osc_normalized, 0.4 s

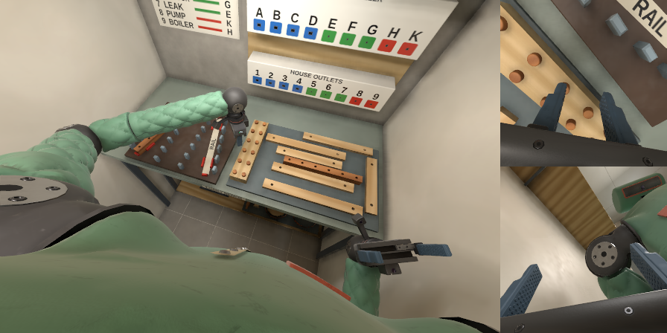R 270 -245 1220, -19 5 98, -39 91 -12, 110. L 631 247 956, 0 0 -100, 80 59 0, 42. Base. Camera 122 25 1630, 50 16 -85, 31 -95 0

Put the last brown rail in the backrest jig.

[0.000, 0.000, 0.000, 0.000, 0.000, 0.000, -1.00, 0.020, -0.719, 0.004, 0.002, 0.004, -0.322, 0.23, 0.000, 0.000, 0.000]
